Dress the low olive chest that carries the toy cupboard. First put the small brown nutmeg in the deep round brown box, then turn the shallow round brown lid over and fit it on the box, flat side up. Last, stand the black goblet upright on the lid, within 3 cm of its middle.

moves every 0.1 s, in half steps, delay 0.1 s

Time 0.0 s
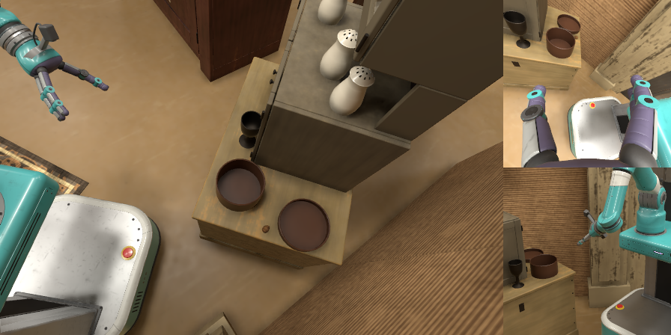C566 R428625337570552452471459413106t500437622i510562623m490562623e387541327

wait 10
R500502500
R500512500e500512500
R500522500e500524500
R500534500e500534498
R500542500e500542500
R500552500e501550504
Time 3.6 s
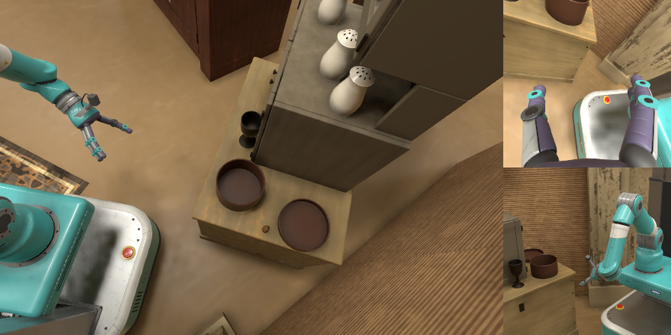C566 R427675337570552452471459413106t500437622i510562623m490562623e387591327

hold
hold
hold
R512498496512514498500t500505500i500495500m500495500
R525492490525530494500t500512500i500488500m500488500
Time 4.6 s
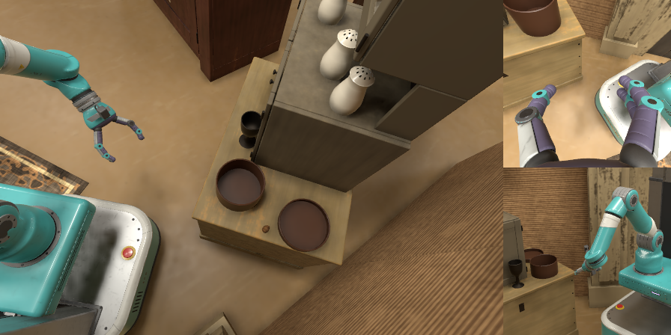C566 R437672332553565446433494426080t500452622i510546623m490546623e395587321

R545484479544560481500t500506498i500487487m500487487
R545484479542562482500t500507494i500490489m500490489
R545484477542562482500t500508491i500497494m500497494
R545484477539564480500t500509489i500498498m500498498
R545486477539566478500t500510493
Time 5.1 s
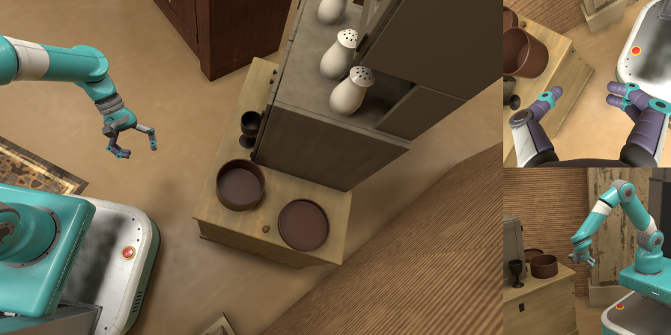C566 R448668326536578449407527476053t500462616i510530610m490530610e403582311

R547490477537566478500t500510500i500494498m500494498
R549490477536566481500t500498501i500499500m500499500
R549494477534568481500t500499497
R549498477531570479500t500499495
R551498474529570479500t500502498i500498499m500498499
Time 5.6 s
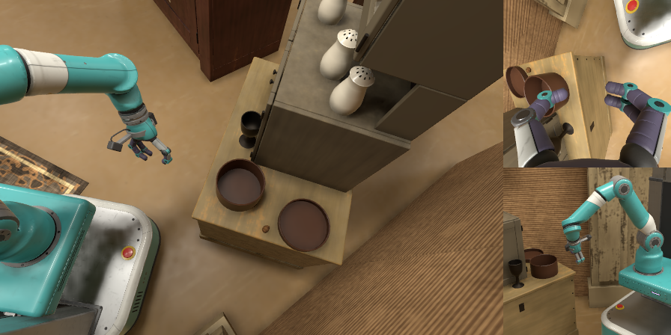C566 R460666321523588458419541543045t500469611i510528609m490528609e410580303

R551498474529570479500t500507500i500493498m500493498
R550500472529572479500t500499500i500499499m500499499
R553500474529572479500t500500499i500502501m500502501
R554500472530574481500t500498499i500504501m500504501
R552500472530574481500
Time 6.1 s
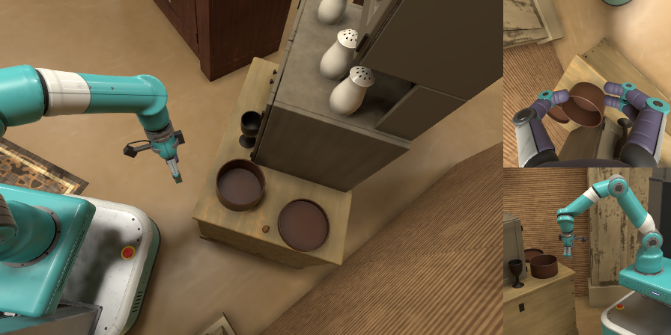C566 R474666313515595472478531592042t500471609i510527609m490527609e418581297

R552500472528574482500
R553500474528572482500
R554498472528572482500
R556498471528574482500
R556500471528574484500
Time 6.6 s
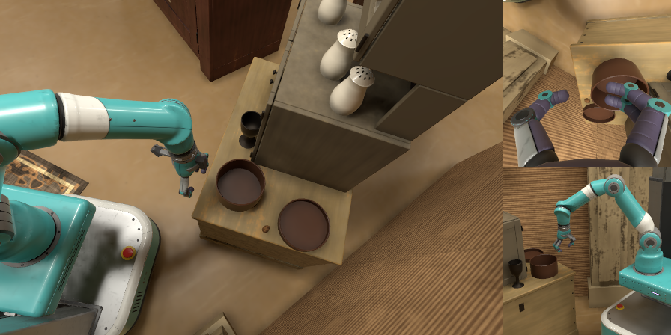C566 R488666306516598486544506590043t500471609i510528609m490528609e424583291

R556500471528574484500
R556500469528574486500
R556500469528574486500
R554504472530574487500
R554510472530574487500
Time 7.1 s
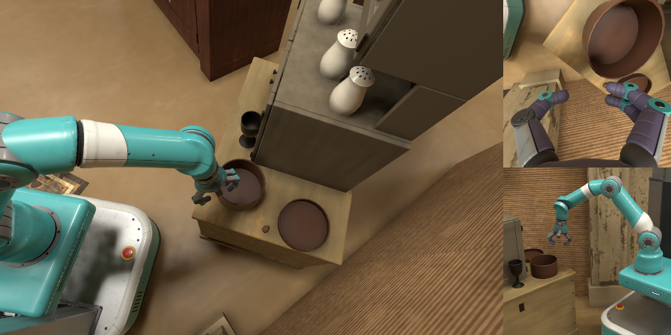C566 R501666299522597496586482548043t500471609i510528609m490528609e429585287

R554520472531574491500
R553528474531576493500
R551536474532576495500
R549540475532576497500
R549542475532574497500
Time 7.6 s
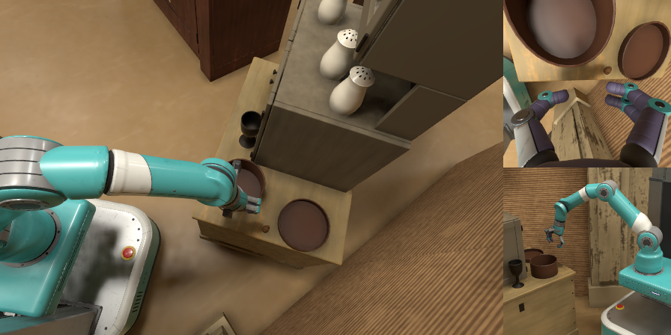C566 R516674292529595507592474471043t500471609i510528609m490528609e439594281

R549542475532574497500
R549542475534574497500
R549542475534574497500
R547540477534570497500
R541536480530560498500
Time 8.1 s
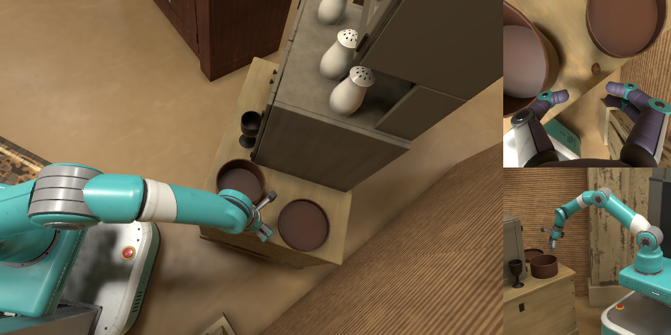C566 R528684286537592512558487419043t500471609i510528609m490528609e447602277

R530526483522544499500
R519516489514528498500
R510508497508514499500
hold
hold
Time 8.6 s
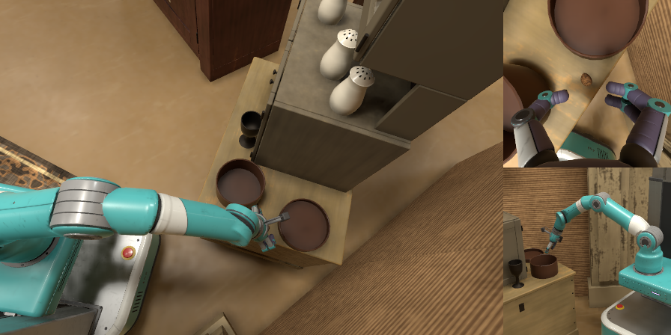C566 R534689283541590514532501405043t500471609i510528609m490528609e451609275

hold
R505518503t500507500i500495500m500495500
R511538506
R515552508i500495500m500495500
R513552508t500500499i500499499m500499499
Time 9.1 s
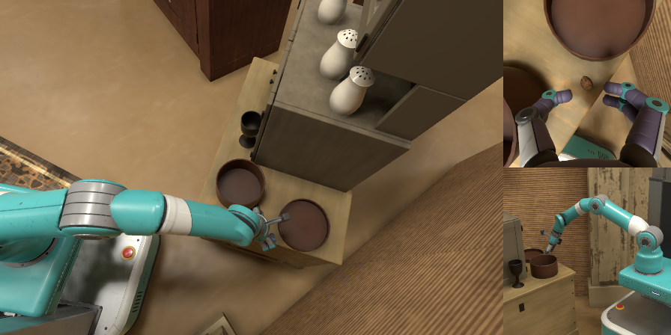C566 R535694284541590514532500405034t500476609i510525609m490525609e452612275

R511546506t500504497i500496498m500496498
R507534503t500498500i500499500m500499500
R504522501t500502499i500495499m500495499
R502512500t500499501i500500501m500500501
R500504500t500503500i500498500m500498500
